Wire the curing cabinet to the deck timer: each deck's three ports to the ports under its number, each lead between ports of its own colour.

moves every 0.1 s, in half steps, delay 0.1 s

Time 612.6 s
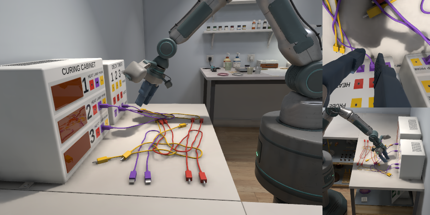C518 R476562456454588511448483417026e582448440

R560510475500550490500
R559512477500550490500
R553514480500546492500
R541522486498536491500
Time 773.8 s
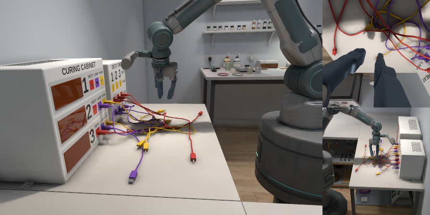C518 R502555458505592539411487543025e581448434

R542520502499556496500
R535526500498548498500
R527530499498536498500
R517534497500522498500
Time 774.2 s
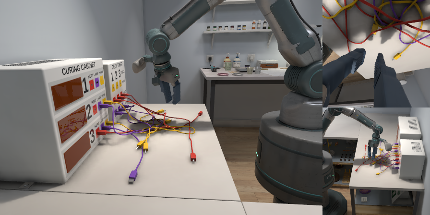C518 R509561458520592533431489571025e577451435

R507532497500512500500
R502520498
hold
R504498501
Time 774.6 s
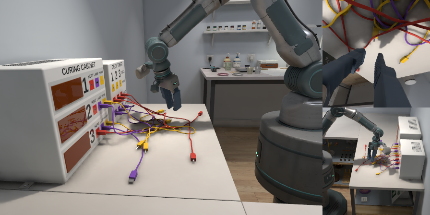C518 R509566457522592532435489575025e574453435

hold
R502500502500498500492
R497508518500492500500
R494520533500486500500
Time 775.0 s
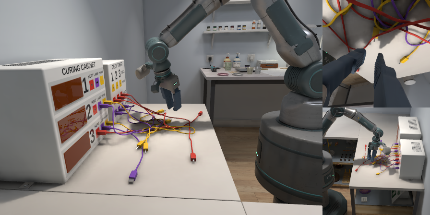C518 R509567458521592533433489573017e574453436

R495534536500488500500
R501540529
R505536517
R507528505500500502504
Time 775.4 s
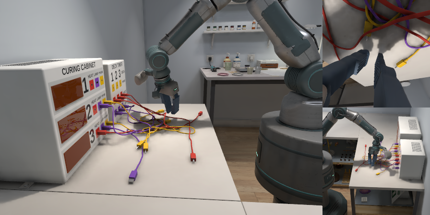C518 R508575464520592534429490570017e570456438

R512518492
R516510483
R514502478
R508498477
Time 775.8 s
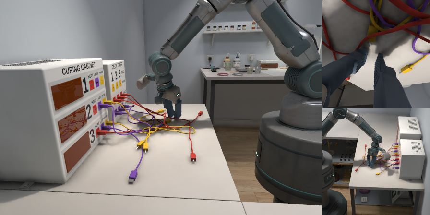C518 R511578461519592534429489570021e570456437

R500498480
R492498480
R485498481
R483498481
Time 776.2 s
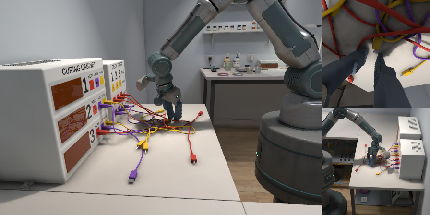C518 R509578457519592534429489570021e569457435

R482498478
R480498478
R482498478
R487498483
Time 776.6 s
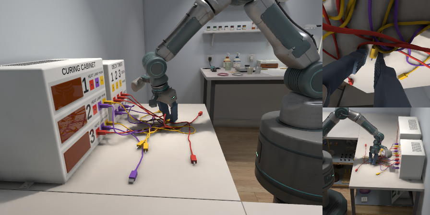C518 R504578452519592534429489570021e566459432

R490496488
R493498493
R497498495
hold
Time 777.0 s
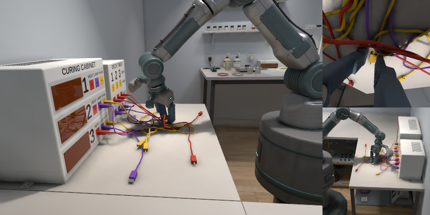C518 R502578450519592534429489570021e565460432

hold
hold
hold
R500498500500500500479
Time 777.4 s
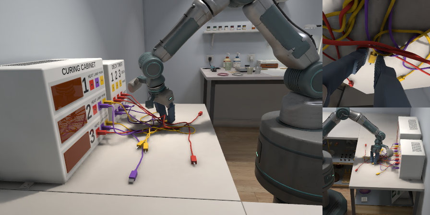C518 R502578450519592534429489570021e565460431

hold
hold
hold
hold
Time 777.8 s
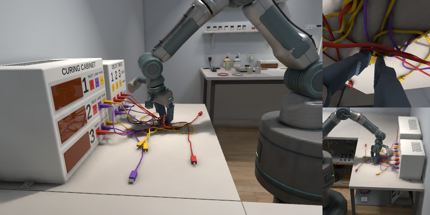C518 R502578450519592534429489570012e565460431

hold
hold
R504490501
R507482503
